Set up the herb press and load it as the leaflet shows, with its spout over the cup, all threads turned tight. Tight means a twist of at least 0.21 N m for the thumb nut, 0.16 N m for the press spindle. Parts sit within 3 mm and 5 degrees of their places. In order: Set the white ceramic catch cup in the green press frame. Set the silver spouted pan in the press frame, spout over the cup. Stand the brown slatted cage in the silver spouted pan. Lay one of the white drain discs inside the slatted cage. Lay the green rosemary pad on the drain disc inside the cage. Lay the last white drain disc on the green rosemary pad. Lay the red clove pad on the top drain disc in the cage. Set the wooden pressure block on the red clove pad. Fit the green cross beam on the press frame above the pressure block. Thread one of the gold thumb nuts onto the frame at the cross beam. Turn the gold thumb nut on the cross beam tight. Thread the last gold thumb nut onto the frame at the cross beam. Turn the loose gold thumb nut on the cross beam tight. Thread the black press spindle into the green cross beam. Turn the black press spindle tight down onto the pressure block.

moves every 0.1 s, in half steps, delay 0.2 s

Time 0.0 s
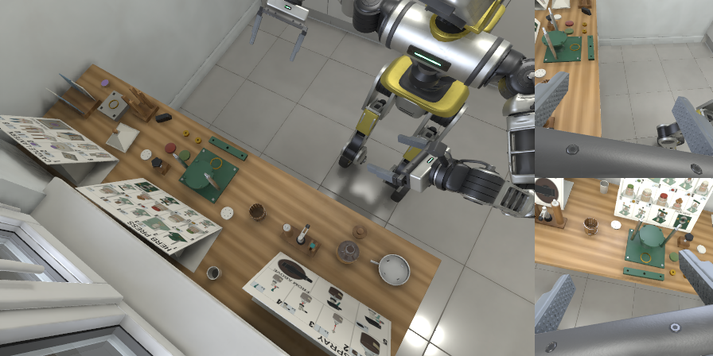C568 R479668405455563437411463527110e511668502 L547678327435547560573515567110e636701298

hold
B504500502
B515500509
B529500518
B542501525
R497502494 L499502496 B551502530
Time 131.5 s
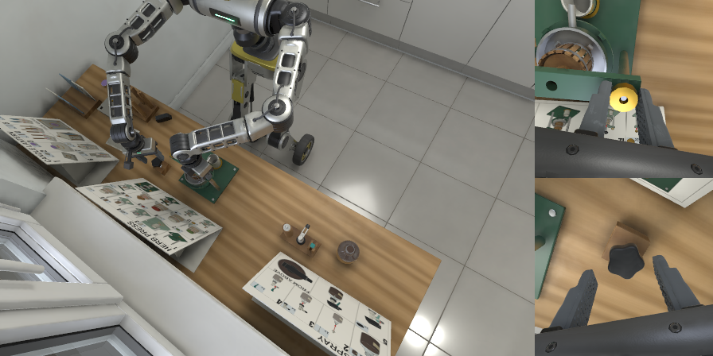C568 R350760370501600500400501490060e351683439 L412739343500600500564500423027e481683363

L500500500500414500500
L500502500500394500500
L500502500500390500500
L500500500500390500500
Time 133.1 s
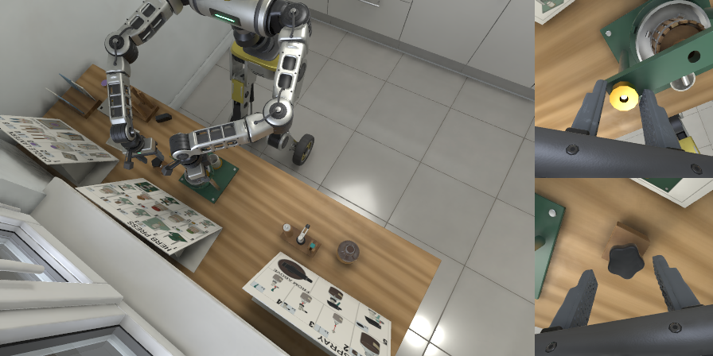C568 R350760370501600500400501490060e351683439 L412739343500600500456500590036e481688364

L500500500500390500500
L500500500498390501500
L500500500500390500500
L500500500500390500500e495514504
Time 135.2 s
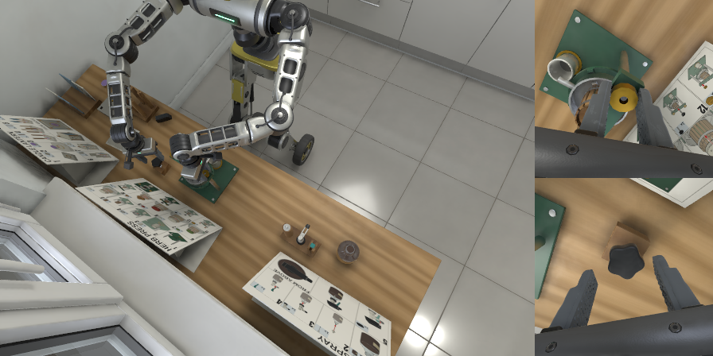C568 R350760370501600500400501490060e351683439 L412739343500600500457500410027e480693365

L500500500499610498500
L501500502499610498500
L501500502500610500500
L501500502502610499500
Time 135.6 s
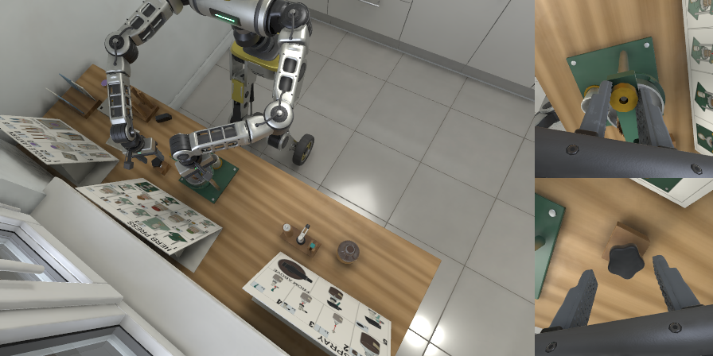C568 R350760370501600500400501490060e351683439 L412739343500600500402500481026e481690365

L501500502502610499500
L501500502502610499500
L501500502500610497500
L501500502499610498500
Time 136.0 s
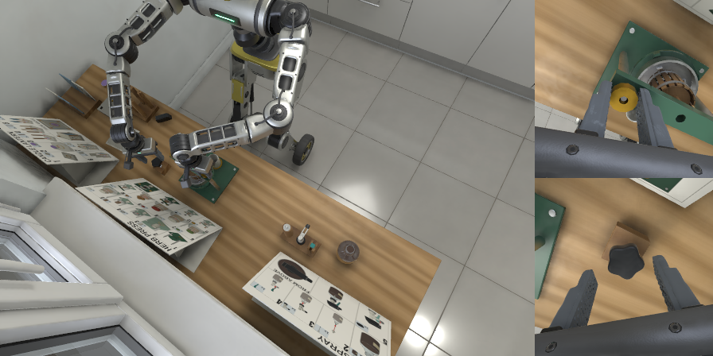C568 R350760370501600500400501490060e351683439 L412739343500600500414500551026e481688364

L503500500500610500500
L503500500502610499500
L503500500500608497500
L503500500499608498500
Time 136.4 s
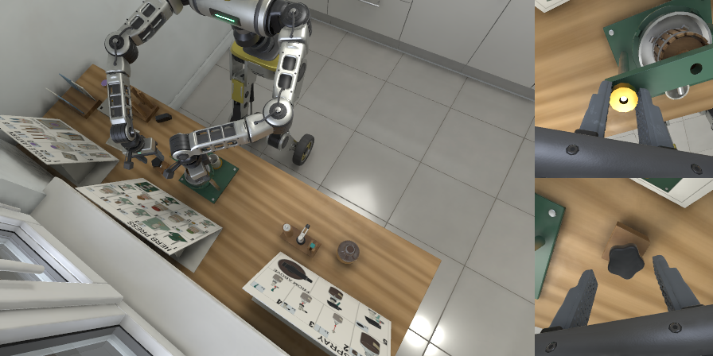C568 R350760370501600500400501490060e351683439 L411739343499600500481500598026e481687364

L503500500500610500500
L503500500500610500500
L503500500499610498500
L502500499499610498500
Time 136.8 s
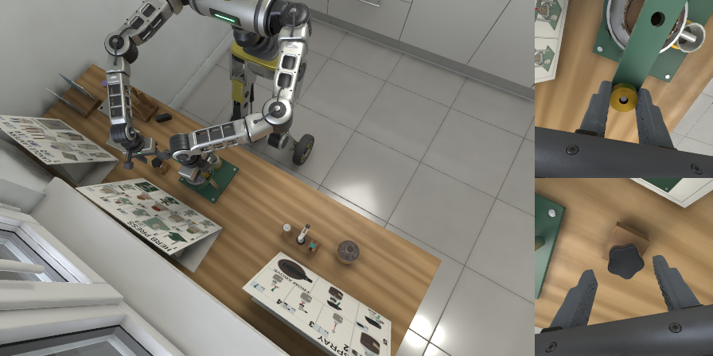C568 R350760370501600500400501490060e351683439 L411739343499600500560500580026e481685364

L502500499500610500500
L502500499500610500500
L502500499500610500500
L502500499500610500500
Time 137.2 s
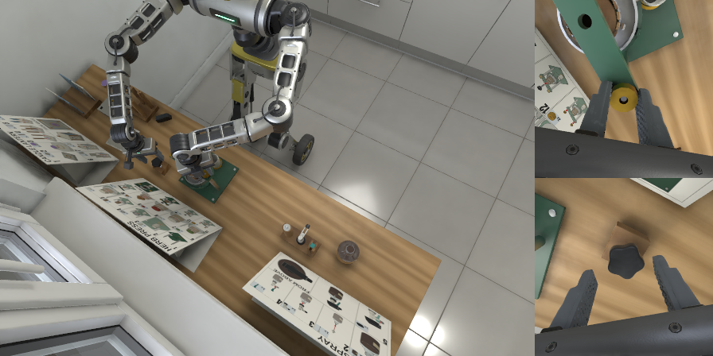C568 R350760370501600500400501490060e351683439 L412739343500600500600500509026e481684363

L502500499499608498500
L502500499499602498500
L502500499500564500500
L500500500500516500510
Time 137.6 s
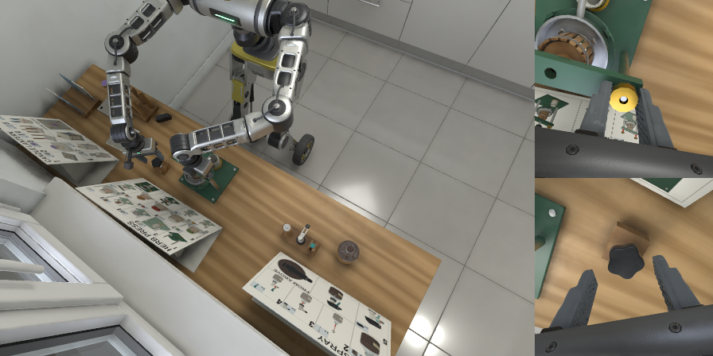C568 R350760370501600500400501490060e351683439 L412739343499600500574500433026e481683363

L500500500499460498500
L500500500500414500500
L500500500500394500500
L500500500500390500500
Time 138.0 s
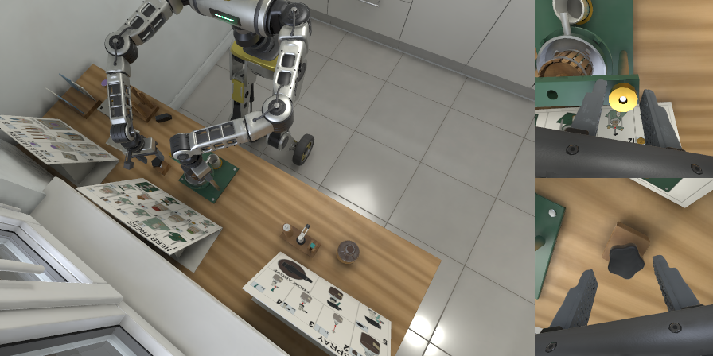C568 R350760370501600500400501490060e351683439 L412739343500600500583500444036e481683363

L498500501500390500500
L500500500500390500500
L500500500500390500500
L500500500498390501500
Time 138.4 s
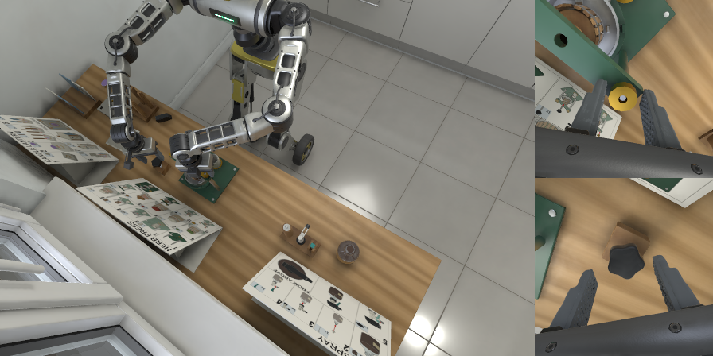C568 R350760370501600500400501490060e351683439 L412739343500600500597500525036e481684364

L498500501498392501500e501512502
L500500500500392500500
L500500500500390500500
L500500500498390501500
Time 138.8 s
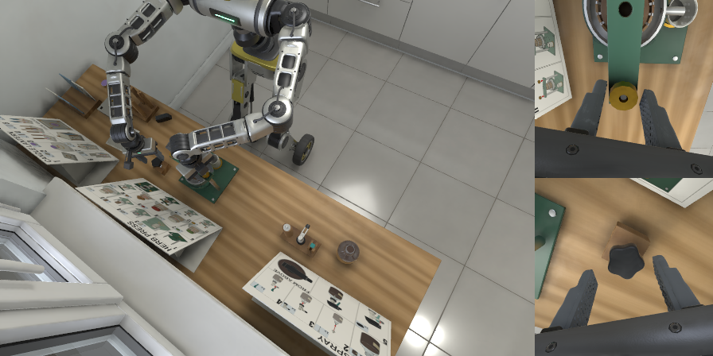C568 R350760370501600500400501490060e351683439 L412739343500600500556500583036e481686364

L500500500498390501500
L500500500500390500500
L500500500500392500500
L500500500500392500500
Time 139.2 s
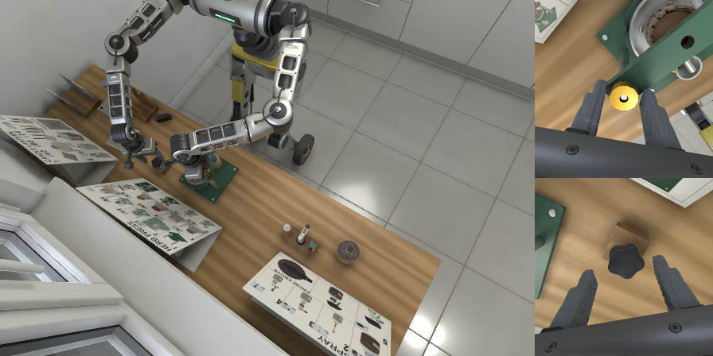C568 R350760370501600500400501490060e351683439 L412739343500600500476500597036e481687364

L500500500500390500500
L500500500498390501500
L500500500498390501500
L500502500500390500500
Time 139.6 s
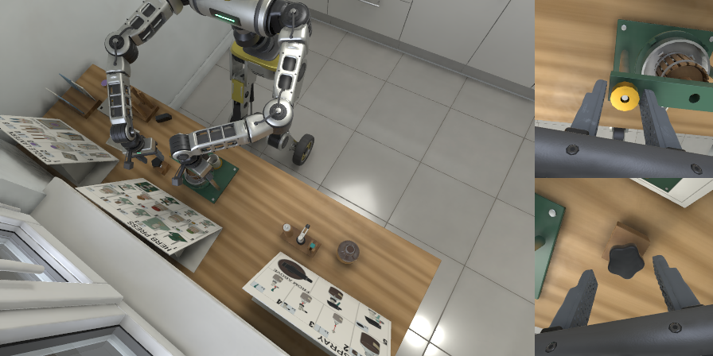C568 R350760370501600500400501490060e351683439 L412739343500600500407500538036e481689364

L500500500500390500500
L500500500500392500500
L500500500500392500500
L500500500500390500500
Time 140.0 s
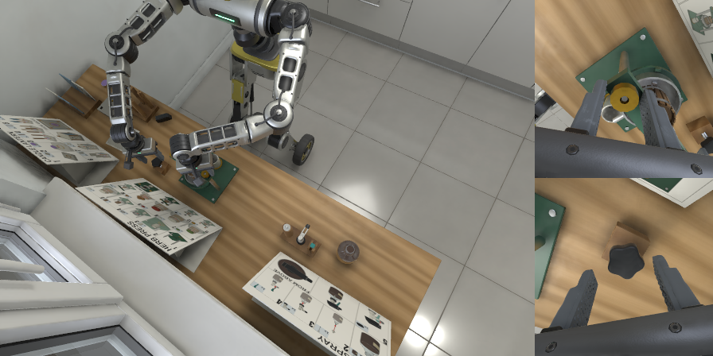C568 R350760370501600500400501490060e351683439 L412739343500600500410500457036e480691365

L500500500500390500500
L500500500500398500483e496516505
L500500500500436500500
L500500500500476500500
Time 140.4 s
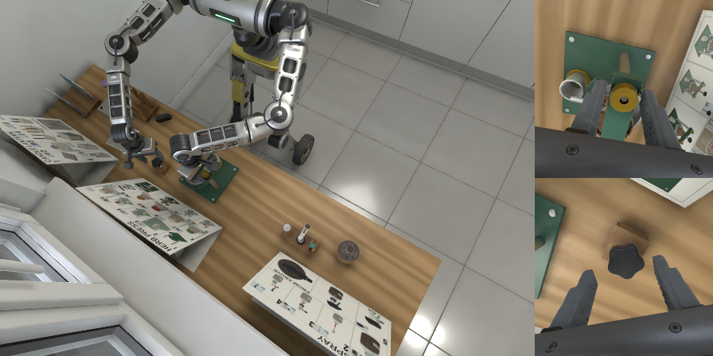C568 R350760370501600500400501490060e351683439 L412739343500600500461500408034e480693366

hold
L500502500500500500491
hold
hold
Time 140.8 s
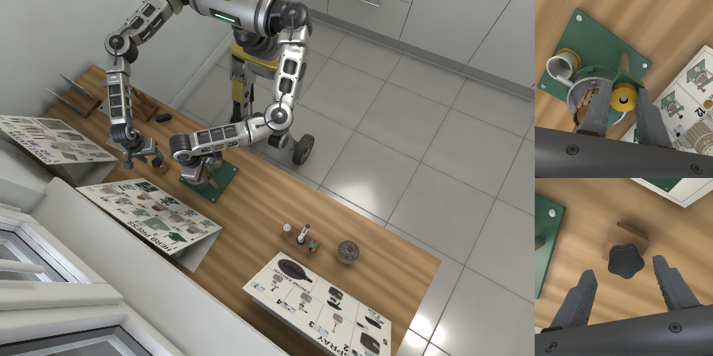C568 R350760370501600500400501490060e351683439 L412739343500600500480500402025e480694366

R497514500501500502500 L500502500500544500500
R496528498 L500502500500586500500
R498530497 L500502500500600500500
R499524498498498501500 L500502500500600500500
R500514500 L500502500500600500500
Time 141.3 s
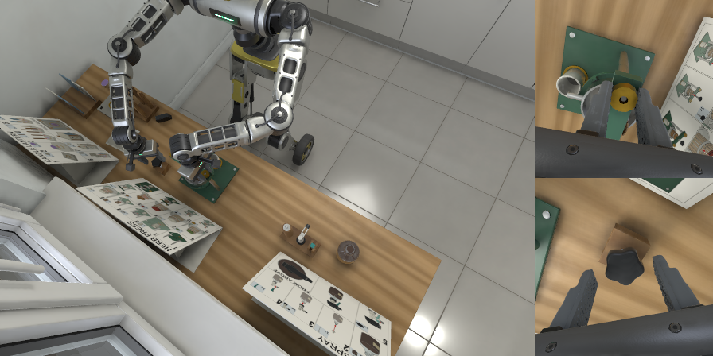C568 R350764370500600501400500490060e353685438 L412739343500600500434500425025e480692365

L501502502500600500500
L501502502500600500500
L501502502500602500500
L501502502500602500500
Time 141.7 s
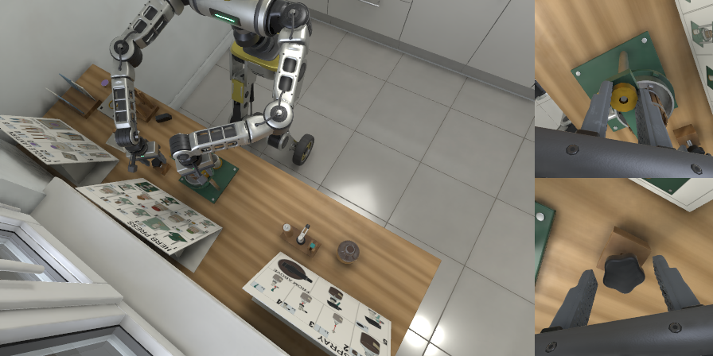C568 R349766370499600500401500489060e353686438 L412739343500600500400500491025e481690365

L501502502500600500500
L501502502500600500500
L501502502499600498500
L501502502499600498500
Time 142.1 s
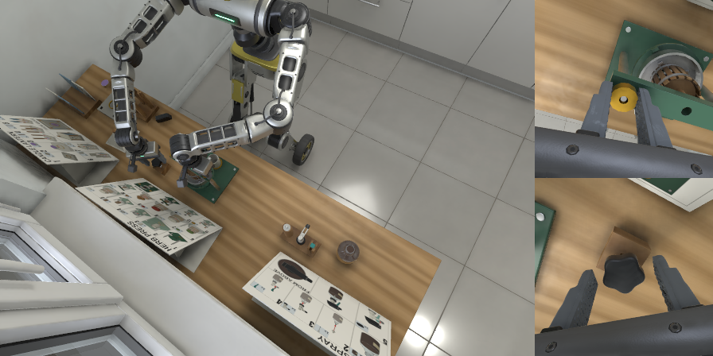C568 R350766370500600500401500489060e353686438 L411739343499600500422500563025e481688364

L503502500500602497500
L503502500499602498500
L503502500499600498500
L503502500499600498500
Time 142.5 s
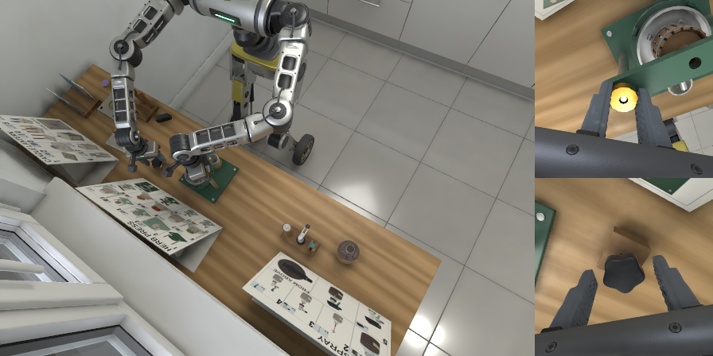C568 R350766370500600500401500489060e353686438 L411739343499600500488500599025e481687364

L503502500499600498500
L503502500499600498500
L503502500499602498500
L502502499499602498500
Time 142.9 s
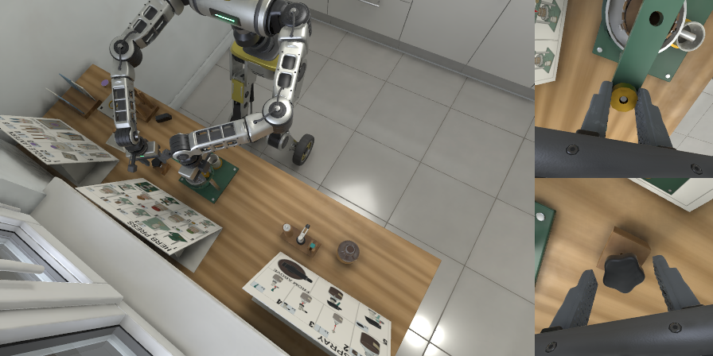C568 R350766370500600500401500489060e353686438 L411739343499600500560500580025e481686364

L502502499499600498500
L502502499499600498500
L502502499499598498500
L502502499500580500500
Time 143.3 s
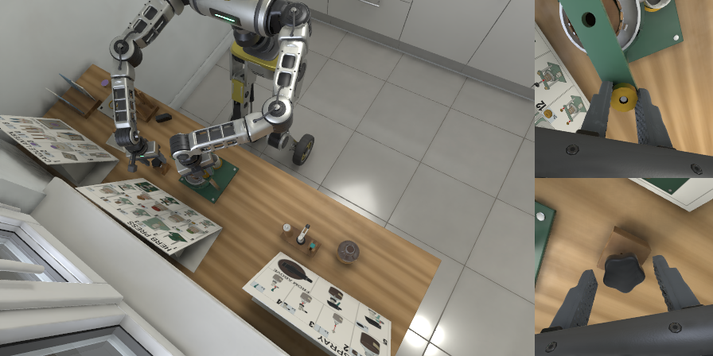C568 R350766370499600500401499489060e353686438 L412739343500600500599500516025e481684364

L502502499500562500500
L502502499499554498500
L502502499499550498500
L500502500500548500500
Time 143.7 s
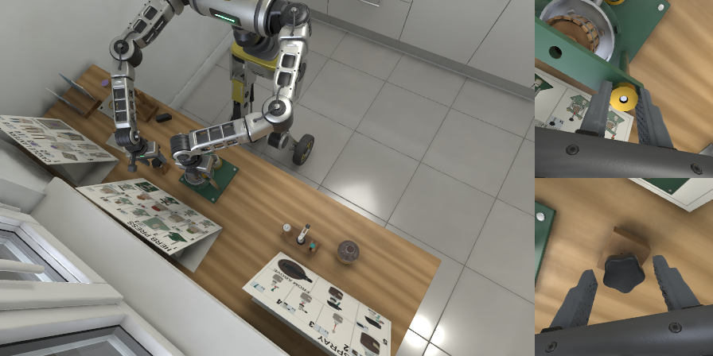C568 R350766370500600500401500489060e353686438 L412739343500600500595500467027e481684363

L500500500502546499500
L501500502502542499500
L500500500500538500500
L502500499500536500500
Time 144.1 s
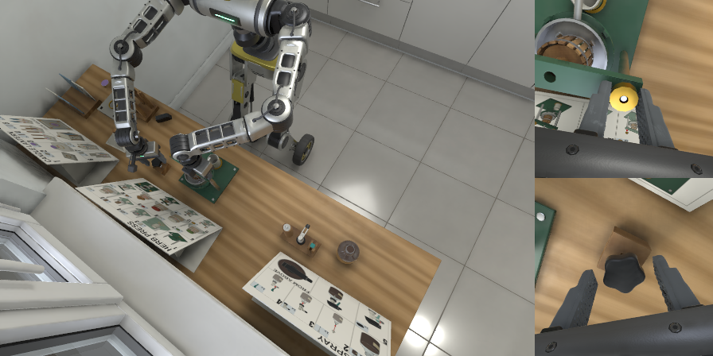C568 R350766370500600500401500489060e353686438 L412739343500600501579500438027e481683363

L500500500500530500500
L500500500500518500500
hold
hold
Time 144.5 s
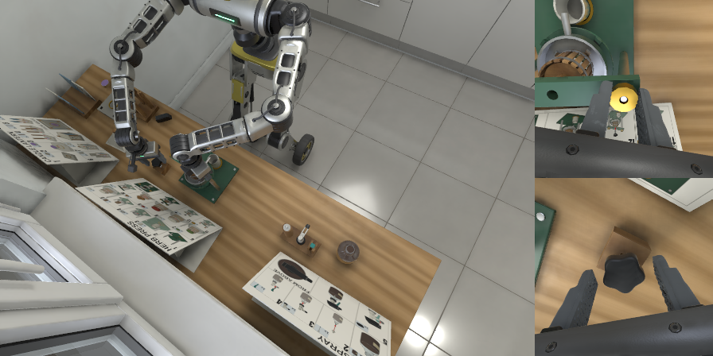C568 R350766370500600500401500489060e353686438 L412739343500600500564500423025e481683363

R500500500500500500473 L500500500500500500511
hold
hold
hold
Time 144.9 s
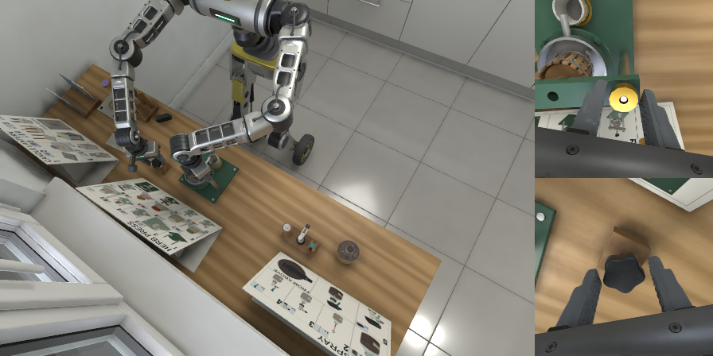C568 R350766370500600500401500489039e353686438 L412739343500600500564500423036e481683363

hold
R500500500500500500493
R500500500500500500504
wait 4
L500500500500468500500
L500500500500436500500
L500500500500426500500
L500500500500424500500
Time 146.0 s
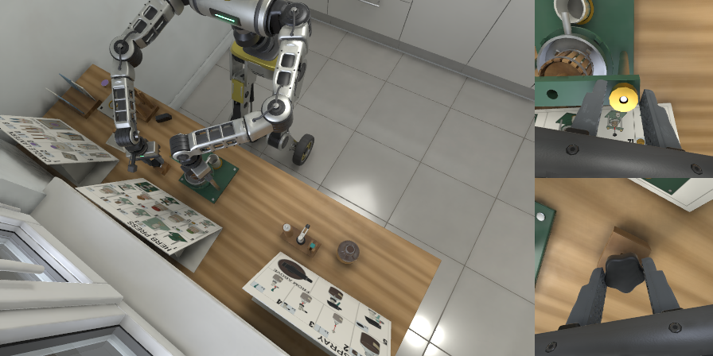C568 R350766370500600500401500489038e353686438 L412739343500600501576500435036e481683363

L500500500500424500500
L500500500499430498500
L500500500499456498500
hold
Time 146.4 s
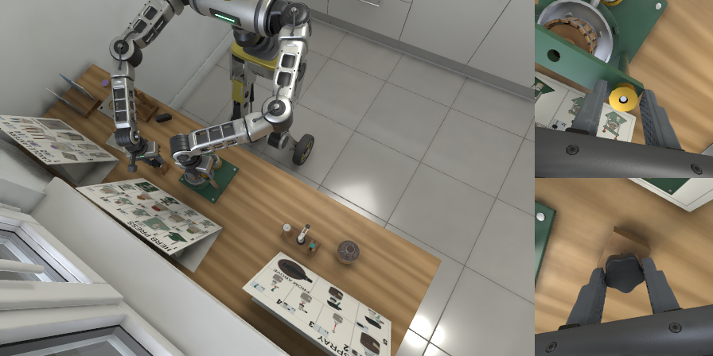C568 R350766370499600500401499489038e353686438 L412739343500600501599500486036e481684364

hold
L500500500498500501479
hold
hold
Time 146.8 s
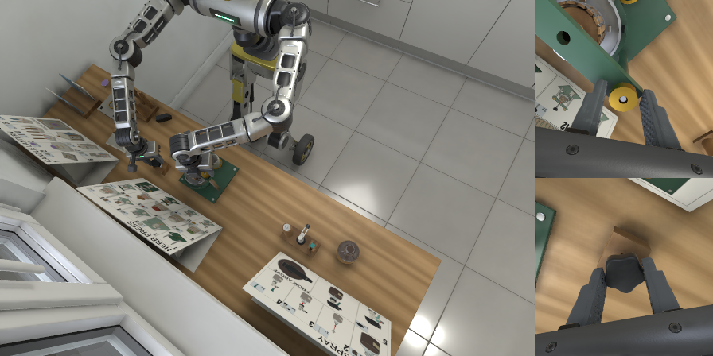C568 R350766370500600500401499489038e353686438 L412739343500600500600500499036e481684364

hold
L502500499502504499500
L502500499502520499500
L502500499500536500500
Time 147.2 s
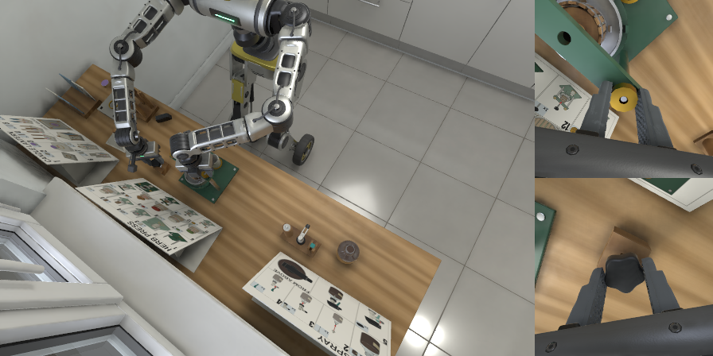C568 R350766370500600500401500489038e353686438 L412739343500600500600500498026e481684364

L500500500500540500500
L501500502500540500500
L501500502500540500500
L501500502500536500500
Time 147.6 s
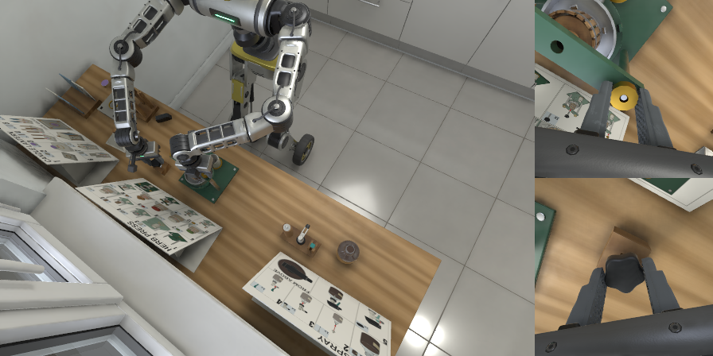C568 R350766370500600500401500489038e353686438 L412739343500600500597500476026e481684363

L503500500500522500500
hold
L502500499
hold
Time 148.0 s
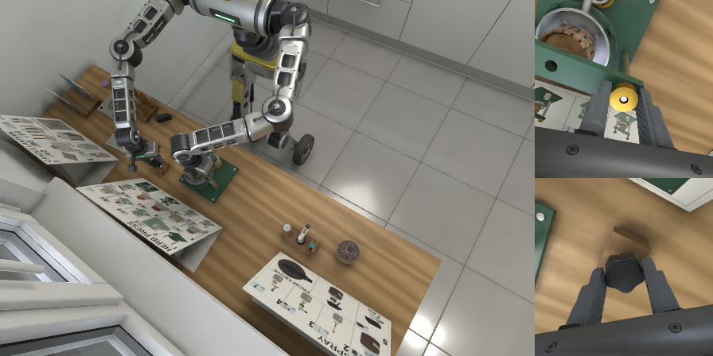C568 R350766370500600500401500489038e353686438 L412739343499600500591501458027e481684363

L502500499500502500510
L502500499500502500509
L500500500
hold
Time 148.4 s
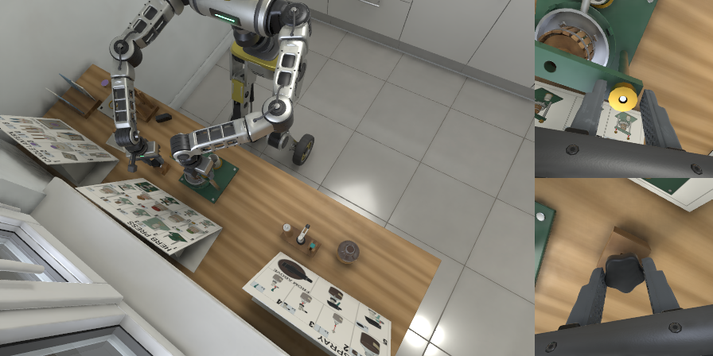C568 R350766370499600500401499489038e353686438 L412739343499600500590501457036e482684363

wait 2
R500478500 L500482500502498499500
R500456500 L504464502502494499500
R500436500 L524454512502484499500
R500426500500496500500 L549458521503474498500
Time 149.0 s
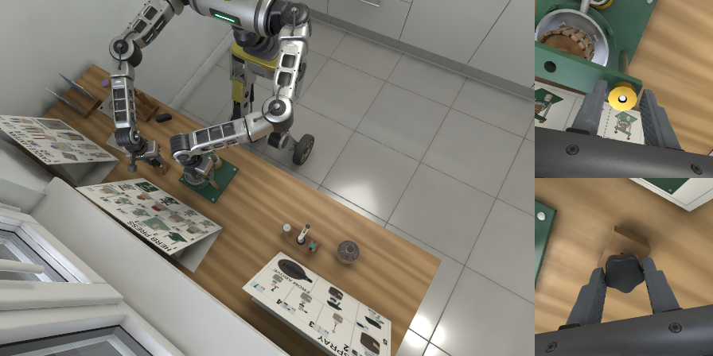C568 R350761370499600500401499489038e352683438 L412736343500600501591500459036e482682363

R504426499500482500500 L563478527506468498500
R510432497500468500500 L572502531509468498500
R515438493500464500500e502464496 L576518533509468498500
R524442492500464500500e507464492 L574526531507468500500
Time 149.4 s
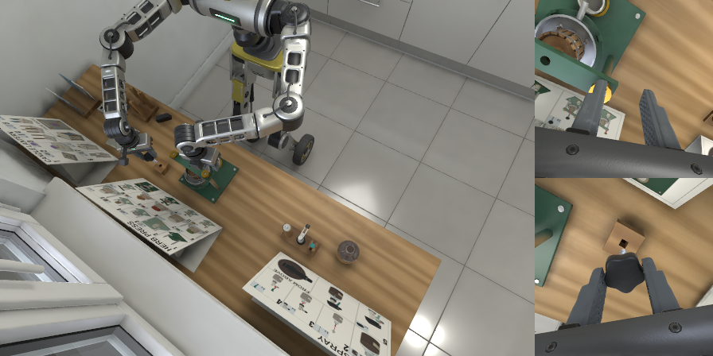C568 R350747370499600499402499480038e349675440 L423730348501600504597500477036e495681361

R533444490501462502500 L572534531507468500500
R536448488500462500500 L569538530507468500500
R540454487502464499500 L563542527507468500500
R545458486502464499500 L554542524507472500500
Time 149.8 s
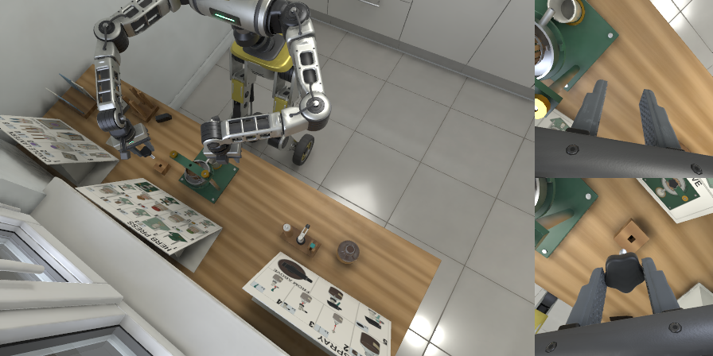C568 R357733367499600499414499450038e351668439 L441738356499600510600500505036e513684364

R549460482500462500500 L539538518506478501500
R551464481500462500500 L523530510503484500500
R553468480500464500500 L510516503
R554474481500464500500
